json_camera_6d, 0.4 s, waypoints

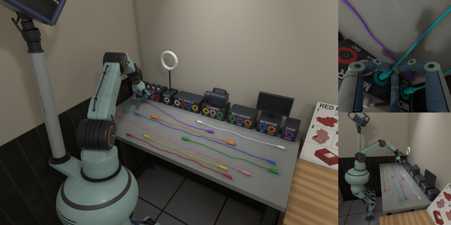R -189 -107 1567, 19 66 73, -93 -11 35, 20, tips 0 -19 133, 16 10 132, -15 9 132. Base. Camera 786, -4 -84 -54
{"arm": {"position": [-0.189, -0.107, 1.567], "rotation": [-0.314, 0.743, -0.591, -0.929, -0.113, 0.352], "gripper": 0.020, "thumb": [0.000, -0.019, 0.133], "index": [0.016, 0.010, 0.132], "middle": [-0.015, 0.009, 0.132]}, "base": [0.000, 0.000, 0.000]}

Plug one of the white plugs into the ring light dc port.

{"arm": {"position": [-0.191, -0.111, 1.560], "rotation": [-0.314, 0.743, -0.591, -0.929, -0.112, 0.352], "gripper": 0.020, "thumb": [0.000, -0.019, 0.133], "index": [0.016, 0.009, 0.132], "middle": [-0.016, 0.009, 0.132]}, "base": [0.000, 0.000, 0.000]}
